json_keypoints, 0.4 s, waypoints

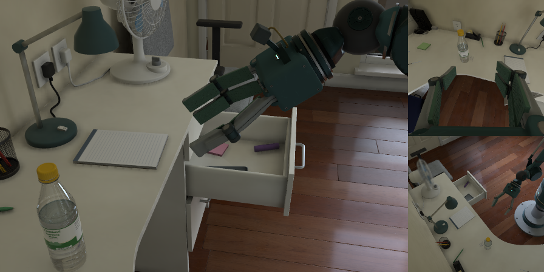R 545 439 548, 43 71 -56, 86 -51 1, 110. Camera 10 784 940, 70 -46 -54, -55 -83 -1
{"arm": {"points": [494.3, 353.5, 616.0, 489.2, 471.6, 547.6, 601.6, 405.6, 549.4]}}

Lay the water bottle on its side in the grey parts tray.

{"arm": {"points": [481.8, 443.3, 587.4, 474.6, 561.9, 520.1, 587.9, 497.5, 520.7]}}
